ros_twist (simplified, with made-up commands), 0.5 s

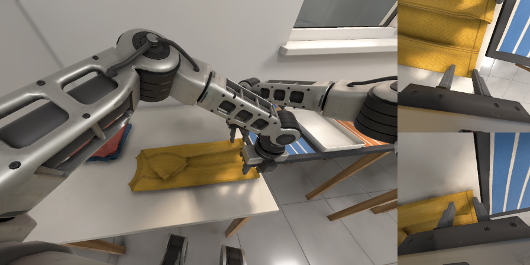R 515 -86 34, -13 -4 -99, 28 -96 0, 42. L 379 -126 33, 8 2 -100, 28 -96 0, 40. Base. Camera 121 14 439, 70 12 -70, 17 -99 0

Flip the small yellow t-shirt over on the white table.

right_twist: {linear: {x: -0.003, y: 0.002, z: -0.028}, angular: {x: 0.00, y: 0.00, z: 0.00}}
right_gripper: {position: 0.039}
left_twist: {linear: {x: 0.000, y: 0.000, z: -0.029}, angular: {x: 0.00, y: 0.00, z: 0.00}}
left_gripper: {position: 0.040}
cmd_vel: {linear: {x: 0.000, y: 0.000}, angular: {z: 0.000}}
